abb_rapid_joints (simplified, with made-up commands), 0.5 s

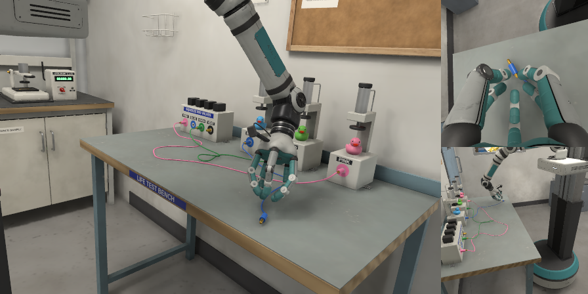R joints 37 85 57 -32 66 -33, 422 -423 54, -58 -17 -80, 76 22 -61, 31, tips 0 -23 146, 21 -7 146, 14 19 147, -13 19 147, -22 -7 146. Torso joints 895. Base. Camera -229 -748 358, 78 57 -27, 60 -79 7
MoveAbsJ [36.9,85.3,56.9,-32.0,65.9,-32.5], v10, fine, tool0;
g_MoveTo 30.6;
Set_thumb [0.0,-23.1,146.1];
Set_index [21.3,-6.7,146.4];
Set_middle [14.0,19.0,146.8];
Set_ring [-13.3,19.1,146.7];
Set_little [-22.2,-7.2,146.3];
Set_torso [894.6];
Set_base [0.0,0.0,0.0];

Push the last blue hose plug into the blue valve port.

MoveAbsJ [39.2,87.2,58.5,-34.4,61.9,-31.3], v100, fine, tool0;
g_MoveTo 30.7;
Set_thumb [0.0,-23.2,146.1];
Set_index [20.9,-6.9,146.4];
Set_middle [14.0,19.2,146.8];
Set_ring [-13.2,19.0,146.6];
Set_little [-21.7,-6.5,146.3];
